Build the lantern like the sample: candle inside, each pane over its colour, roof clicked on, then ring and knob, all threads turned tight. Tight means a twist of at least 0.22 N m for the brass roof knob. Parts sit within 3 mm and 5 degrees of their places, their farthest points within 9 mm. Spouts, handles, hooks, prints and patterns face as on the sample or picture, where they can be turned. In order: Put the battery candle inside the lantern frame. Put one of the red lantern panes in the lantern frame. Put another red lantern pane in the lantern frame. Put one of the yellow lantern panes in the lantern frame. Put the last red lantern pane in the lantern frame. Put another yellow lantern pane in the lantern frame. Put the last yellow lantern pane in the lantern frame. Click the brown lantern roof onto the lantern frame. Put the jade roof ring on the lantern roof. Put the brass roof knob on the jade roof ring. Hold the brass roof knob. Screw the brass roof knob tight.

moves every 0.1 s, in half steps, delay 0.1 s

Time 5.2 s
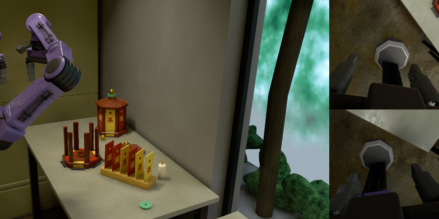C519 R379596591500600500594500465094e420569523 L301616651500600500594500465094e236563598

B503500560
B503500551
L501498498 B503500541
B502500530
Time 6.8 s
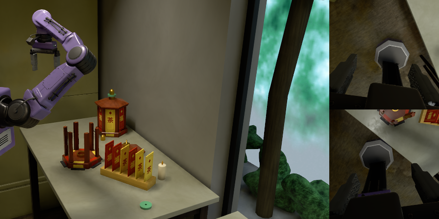C519 R369596637500600500599500483094e423569581 L281616682500600500598500483094e228563622

B565499487
B559499488
B551500491
B540500492
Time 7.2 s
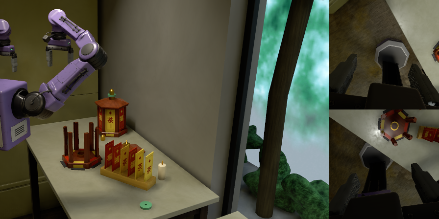C519 R379597665500600500598500479094e429569603 L293616714499600500598500479094e236563651

B528500494
B516500495
B506500496
B503500488
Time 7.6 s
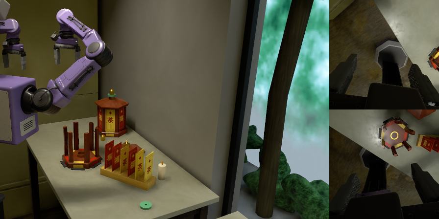C519 R383597677500600500597500477094e432569614 L298616727499600500597501477094e240563665

B505500474
B510500458
L508502506 B513499446
R509504505 B516499436
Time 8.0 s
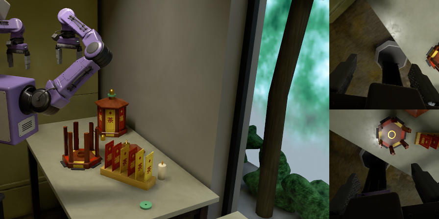C519 R387596673500600500596500471094e434569609 L306616728500600501596500471094e245563672

B518499429
L503498497 B520499423
L501498496 B520499419
B520498419
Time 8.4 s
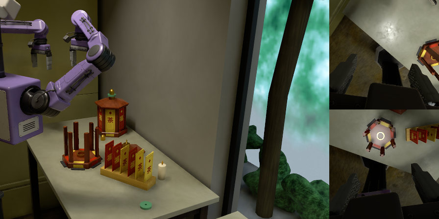C519 R403597667500600500590500456094e437569592 L332616735500600500590500456094e264563691

B519499422
B518499427
B516499435
B514499443
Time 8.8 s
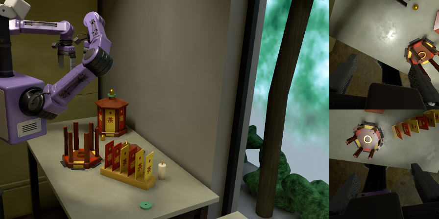C519 R422597652500600500576500435094e437569573 L370616735500600500576501435094e290563708

B511499456
R497498500 L496500499 B508500470
L494500501 B504500484
R496498505 L493500502
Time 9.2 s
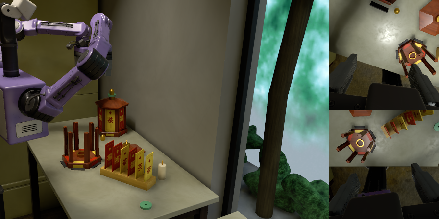C519 R430597641500600500567500426094e435569562 L390616731500600501566501425094e307563715

hold
hold
hold
hold
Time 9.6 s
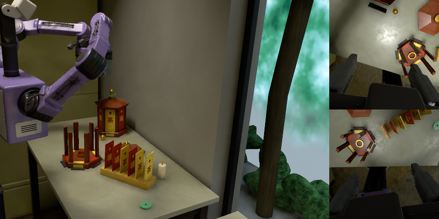C519 R430596641500600500566500425094e435569562 L390616731500600501566500425094e308563716

hold
hold
hold
R511514499500498500500 L500500513
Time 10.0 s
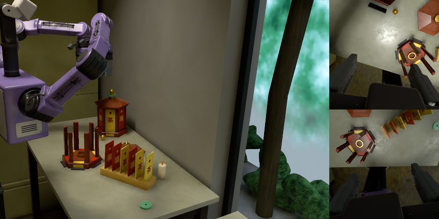C519 R431596641500600500566500425094e435569562 L391616731500600501566501425094e308563716

R528532497500496500500 L505500528
R555560493500494500500 L512500557
R577582491500492500500 L519502581
R593600488500490500500e548572483 L521502600
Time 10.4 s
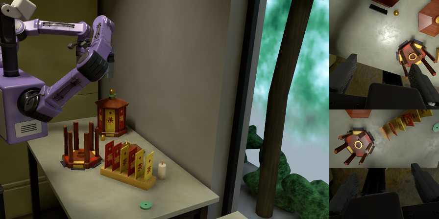C519 R433599641500600500567500426094e437572561 L391616734500600500566500425094e309564716

R597606489500488500472e547578481 L521502603
R598608488500488500500e542580483 L515500588
R598608488500490500500e536574485 L512500564
R598608488500490500500e530570489 L506498536
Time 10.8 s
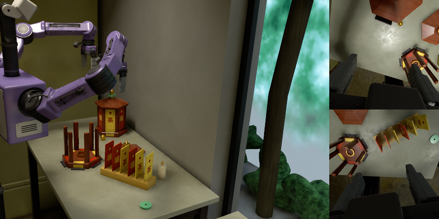C519 R449617639500600500572500430066e444583558 L394616751500600500566500425094e317568719

R597606487501488498500e525564492
R597606487500488497500e521562494
R598606488500488497500e518558497 L500500500500500500500
R598608488501490498500e517556501
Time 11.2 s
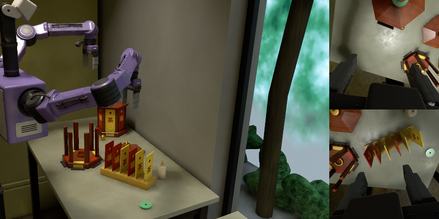C519 R465634638499600500576501435066e449594557 L395616755500600500566500425094e319570720

R599608491501490498500e516554506
R597608489501488498500
R598606488501488498500
R598606488500488500500
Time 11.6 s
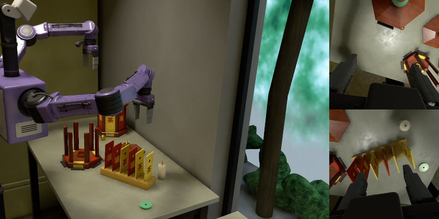C519 R481652636499600500580500440066e452603557 L395616755500600500566500425094e319570720

R597608489501488498500
R590612492500488497500
R579620493500488497500e510548535
R558628496500490497500e509552533
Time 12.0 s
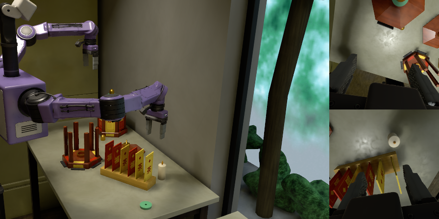C519 R494667634499600500583501445066e454609562 L395616755500600500566500425094e319570720

R537632497501490498500e508554528
R518614500501492498500e504546524
R510588500501492498500
R503550503
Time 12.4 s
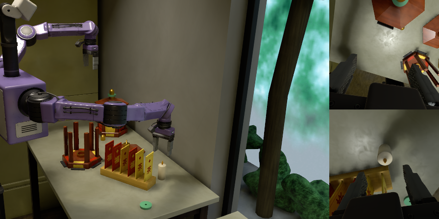C519 R504688633499600499586500450066e455618567 L395616755500600500566500425094e319570720

hold
hold
hold
hold
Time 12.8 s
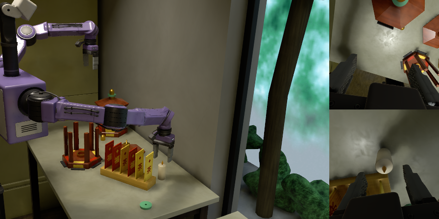C519 R504696633500600500588500452066e455620569 L395616755500600500566500425094e319570720

R502518501
R502538504
R500560503
R500566503
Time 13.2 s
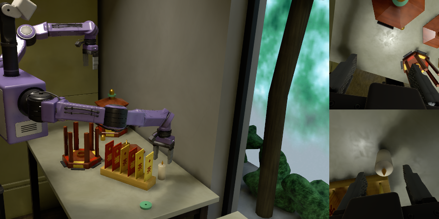C519 R505700633500600500588500452066e455621569 L395616755500600500566500425094e319570720

R500554500
R500536500
R500518500
hold
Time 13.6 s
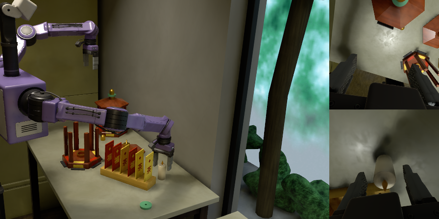C519 R505708634500600500588500452066e455624572 L395616755500600500566500425094e319570720

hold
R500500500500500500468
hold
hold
